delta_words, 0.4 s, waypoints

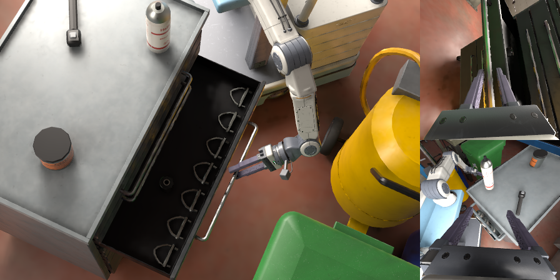R -194 1464 1191, 37 67 -64, -92 17 -35, 80. L 210 1965 592, -86 44 -26, -50 -84 22, 29. Camera 1999, 6 94 33, 100 -7 0

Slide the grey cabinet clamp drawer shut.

R right 0 L right 0 tipaway 0 close 29
